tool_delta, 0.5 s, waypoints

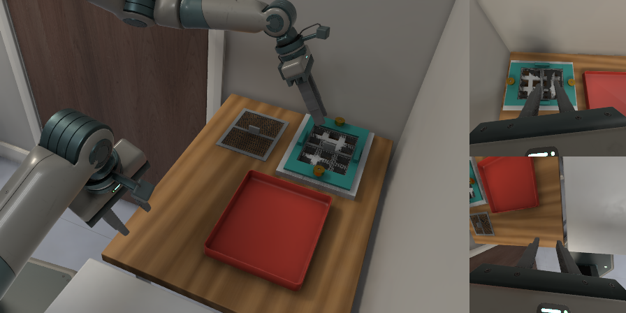R -145 612 519, 13 94 33, -60 34 -73, 45. L 251 634 882, 49 83 -26, -27 -14 -95, 34. Base. Camera 1515, 4 66 75, 100 -6 0

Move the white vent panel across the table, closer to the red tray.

R494514526472528607500 L487476545505498521500 B500500500
